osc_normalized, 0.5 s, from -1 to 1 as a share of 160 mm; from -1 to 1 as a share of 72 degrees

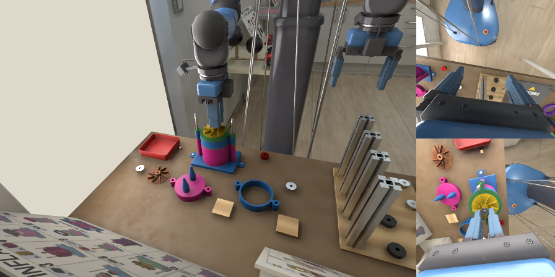R 368 -159 149, 0 0 -100, -100 1 0, 17. L 212 171 215, 0 0 -100, 0 100 0, 94. Base. Camera 830 22 462, -73 -33 -60, -36 93 -8

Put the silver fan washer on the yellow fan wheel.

[0.001, 0.001, -0.069, 0.000, 0.000, 0.000, 0.34, 0.000, 0.000, 0.000, 0.000, 0.000, 0.000, -1.00, 0.000, 0.000, 0.000]
